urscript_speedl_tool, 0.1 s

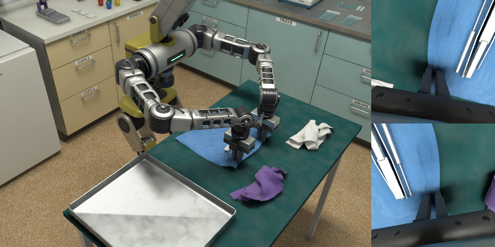R 208 990 1041, 0 100 0, 76 0 -65, 11. L 324 990 1170, 0 100 0, -76 0 65, 9. Base. Camera 1003, 0 62 79, 100 -1 0

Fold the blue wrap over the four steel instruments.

speedl(in_tool([-0.002, -0.009, 0.000, 0.00, 0.00, 0.00]), a=5) # right
rq_move(236) # right
speedl(in_tool([0.003, 0.008, 0.000, 0.00, -0.04, 0.00]), a=5) # left
rq_move(238) # left
set_base([0.000, 0.000, 0.00])
